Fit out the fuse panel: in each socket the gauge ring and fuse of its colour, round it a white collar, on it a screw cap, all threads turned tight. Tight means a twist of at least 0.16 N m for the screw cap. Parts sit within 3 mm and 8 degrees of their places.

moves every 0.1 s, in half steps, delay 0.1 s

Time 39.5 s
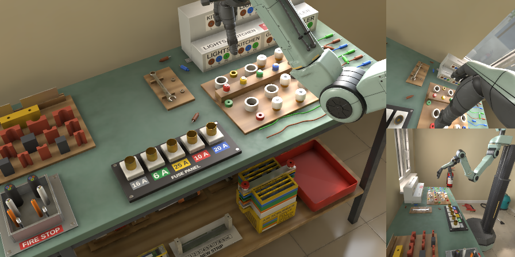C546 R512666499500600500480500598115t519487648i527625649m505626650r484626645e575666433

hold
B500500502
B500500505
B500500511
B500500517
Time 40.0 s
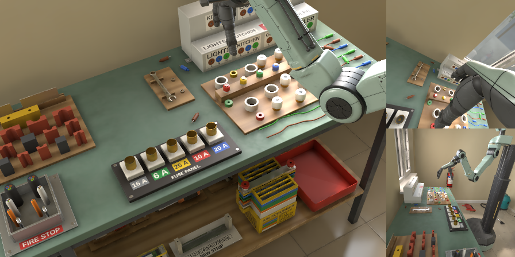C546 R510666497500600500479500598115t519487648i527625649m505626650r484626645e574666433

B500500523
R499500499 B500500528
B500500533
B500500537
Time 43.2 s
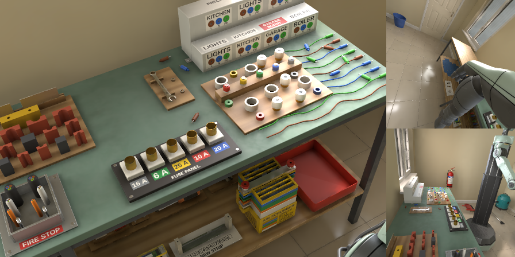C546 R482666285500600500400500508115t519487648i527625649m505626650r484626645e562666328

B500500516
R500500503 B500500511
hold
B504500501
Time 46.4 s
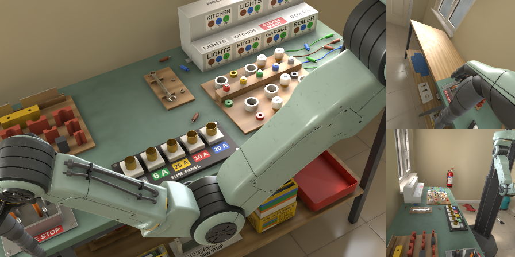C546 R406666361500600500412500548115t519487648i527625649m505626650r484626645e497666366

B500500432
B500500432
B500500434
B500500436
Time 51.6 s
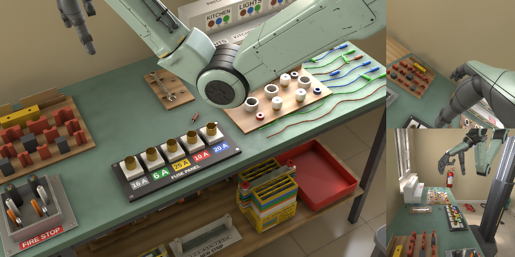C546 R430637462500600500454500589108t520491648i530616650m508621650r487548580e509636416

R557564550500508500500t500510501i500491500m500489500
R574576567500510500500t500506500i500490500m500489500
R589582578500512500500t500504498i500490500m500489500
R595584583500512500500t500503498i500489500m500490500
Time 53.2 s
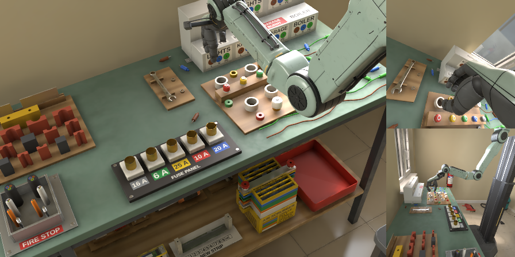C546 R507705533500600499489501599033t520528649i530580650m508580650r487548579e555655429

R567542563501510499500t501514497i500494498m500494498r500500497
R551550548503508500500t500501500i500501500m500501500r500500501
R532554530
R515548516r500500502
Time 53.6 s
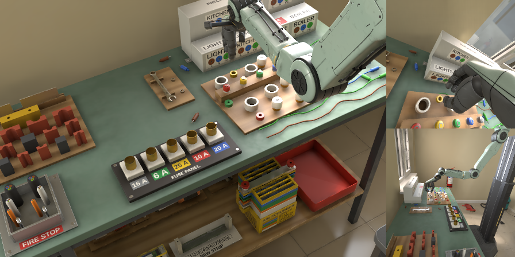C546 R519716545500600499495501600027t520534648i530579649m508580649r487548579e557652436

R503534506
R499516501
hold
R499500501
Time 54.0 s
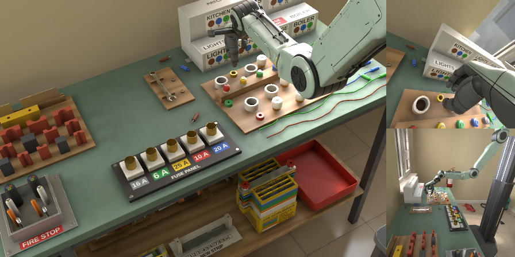C546 R519721545500600500495500600030t520532648i530580650m508581649r487548580e557652436

hold
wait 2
R500508500
R500518500
R502532504
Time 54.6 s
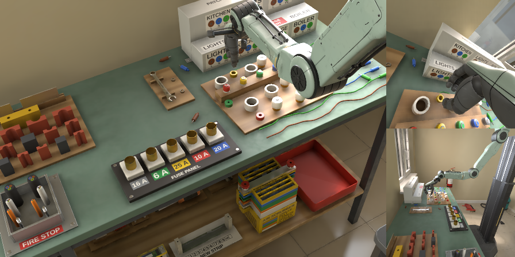C546 R519722546500600500495500600030t520531648i530580650m508581649r487548580e557652437

R500542508
R500550506
R500548500
R501534499
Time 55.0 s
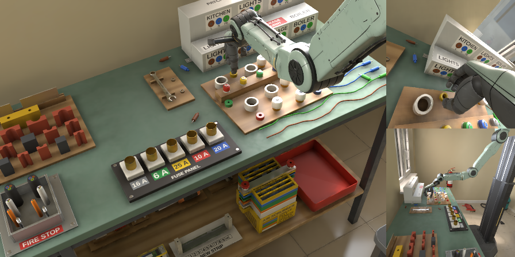C546 R519732547500600500495500600030t520531648i530580650m508581649r487548580e556649441

R501522499
R500510500
hold
hold
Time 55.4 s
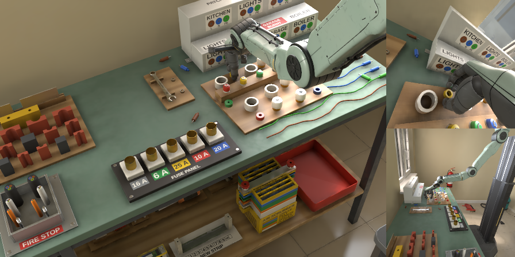C546 R519736547500600500495500600030t520531648i530580650m508581649r487548580e555649442

hold
Rt500501500i500499500m500499500
Rt500504500i500496500m500496500
hold
Rt500504500i500496500m500496500
Rt500503500i500496500m500496500
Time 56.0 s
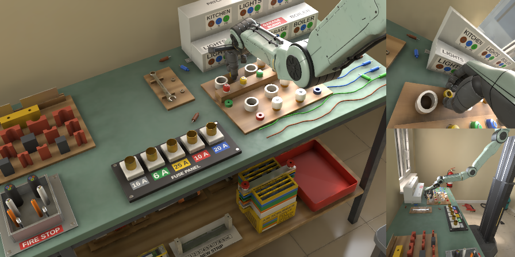C546 R519736547500600500495500600023t520535648i530577650m508577649r487548580e555649442

Rt499503500i500496500m500496500
Rt499499500i500496500m500499500
Rt500501500i501500500
Rt501506498i500499499m500498499r500500498
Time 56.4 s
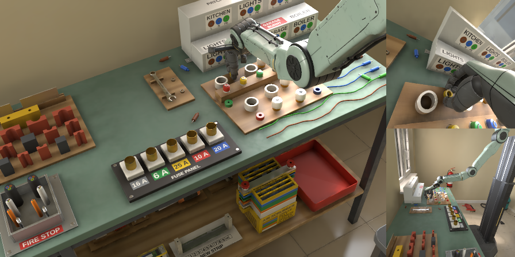C546 R519736547500600500495500600020t519535649i531573650m508575650r487548580e555649442

Rt501511498i499498499m500496499r500500496
Rt501510498i499496499
R500490500t501509498m500495498r500500496
R500478500i499494499m500494498r500500497
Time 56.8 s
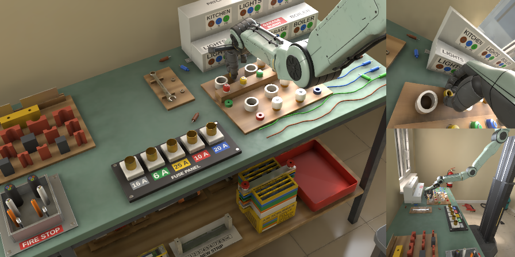C546 R519736547500600500495500600017t520538648i531574650m508575650r487548576e556649441

R500462500r500500497
R500450500r500501497
R500456500
R500472500t501510497i500496498r500501497
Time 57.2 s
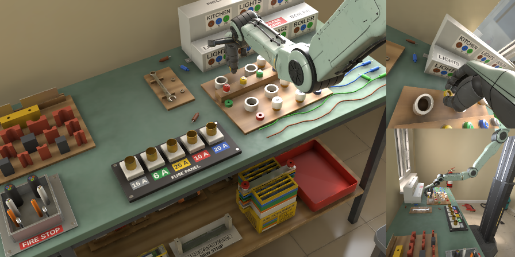C546 R519727547500600500495500600017t520537649i530573650m508574650r487549572e557651438

R499488499
R500496500r500501497
hold
hold
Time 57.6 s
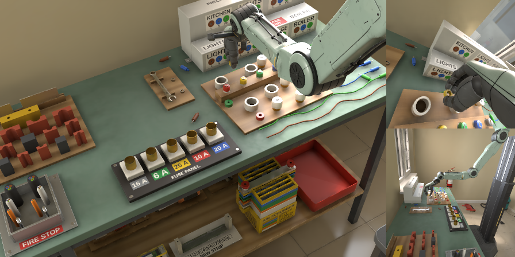C546 R519724547500600500495500600017t520537648i531573649m508574650r486550568e557651438

R498494496r500502499
R493482490
R484462474500498500500
R472442457500494500500
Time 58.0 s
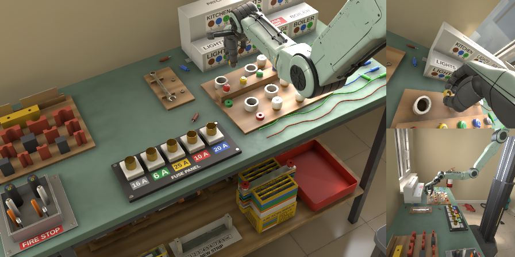C546 R518720544500600500495500600017t520537648i531573649m508574650r486552567e557653435

R458432433500490500500
R448434415499486499500
R440456400499486499500
R434478392499484499500
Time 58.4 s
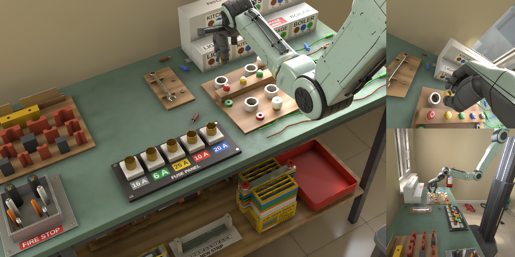C546 R507707526500600501486499599017t520537648i531573649m508574650r486552567e558658422

R431492389497484500500
R431498389499484501500
R431502389499484501500
R431502389497484500500
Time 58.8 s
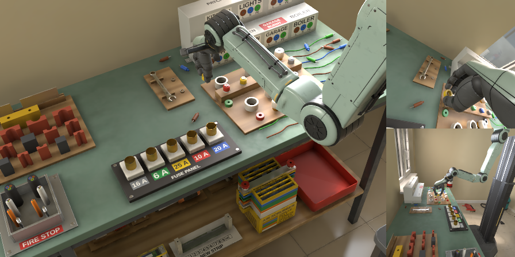C546 R493706501500600501474499597017t520538648i531573649m508574650r486552567e561661409

R431502389497484500500
R431502389499484501500
R436502393497484500500
R440502400497484500500
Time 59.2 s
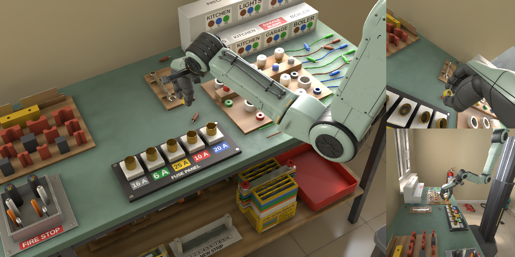C546 R479706477501600501463500593017t520538648i531573649m508574650r486552567e563662401

R448506418499486501500
R461516439499490501500
R476536461
R487548479497498500500
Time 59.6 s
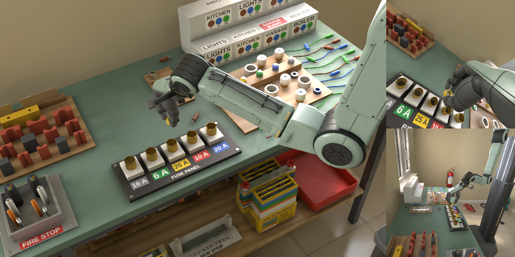C546 R470710463500600500456500590017t520538648i531573649m508574650r486552567e564663398

R494540492
R499522499500498500500
R501510499
hold
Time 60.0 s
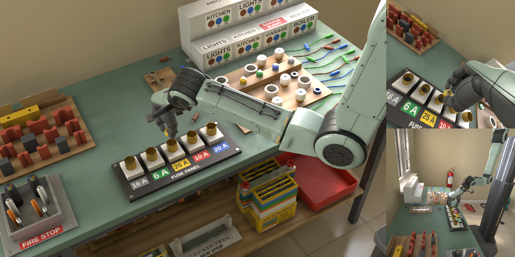C546 R470716462501600500455500589017t520538648i531573649m508574650r486552567e564663398

hold
hold
hold
R501504501
R501510501
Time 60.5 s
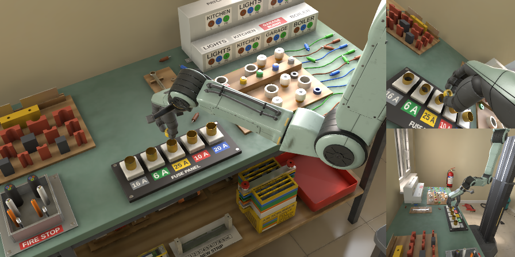C546 R470716462500600500455500589017t520538648i531573649m508574650r486552567e564663398

R503520500
R503526500
R501522499
R501514499
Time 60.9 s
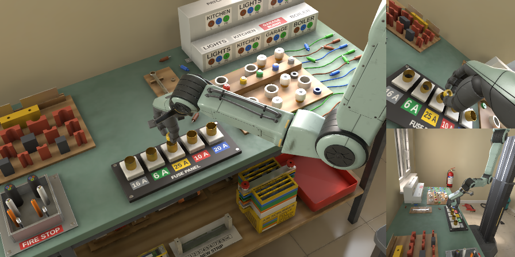C546 R470721462501600500455500590017t520538648i531573649m508574650r486552567e564663398

hold
hold
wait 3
R500502500
R499506499
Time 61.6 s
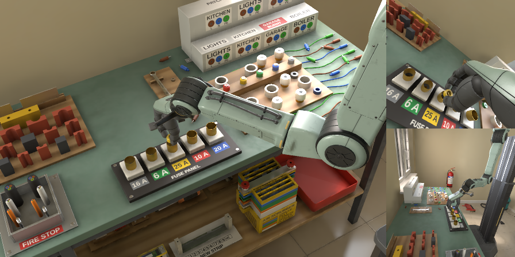C546 R470722462500600500455500589017t520538648i531573649m508574650r486552567e564663398

R497510500
R499512501
R500512500
R501508499
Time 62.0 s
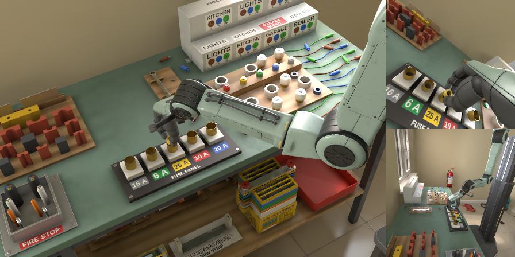C546 R470724462501600500455500589017t520538648i531573649m508574650r486552567e564663398

hold
R500500500
hold
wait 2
Rt501505499i499498500m500497499
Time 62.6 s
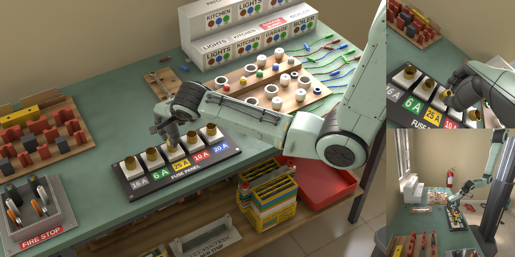C546 R470725462500600500455500589017t520537648i531573649m508574650r486552567e564663398

Rt499500500i500499500m500499500
R500500500500502500500t500499500i500501500m500501500
hold
Rt500500499i500502500m500502500
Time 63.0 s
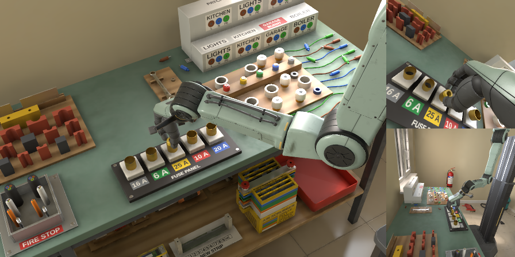C546 R470725462500600500456500590020t520535649i531574650m508575650r486552567e564663398

Rt500499500m500502500
R500494500t500496500i500504500m500505500
R501484501500498500500r500499501
R506464505i500503500r500498506
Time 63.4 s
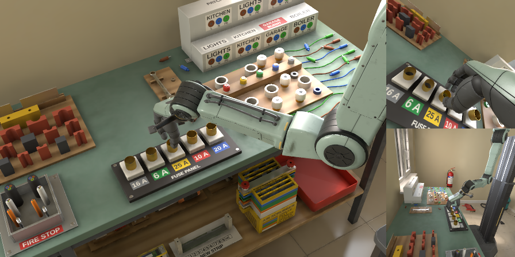C546 R470723462500600500456500590027t520532648i531578650m508579650r486552567e564663398

R513444515t499499500i500502500r500497508
R528432532r500497508
R543434548r500499506
R557452567r500500504
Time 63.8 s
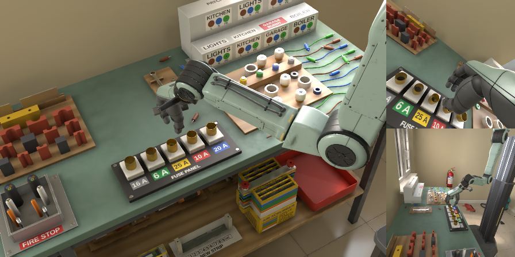C546 R476710468500600500455500589030t519531648i531580650m508580650r487548577e566663398

R571472583500500500500
R579488591
R584498595r500500501
R585500596
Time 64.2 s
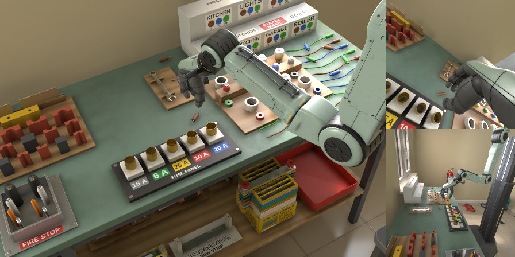C546 R492706488500600499455500589030t519531648i531580650m508580650r487549579e567663401

R585500596501498499500
R583500596
R584502595
R579506591
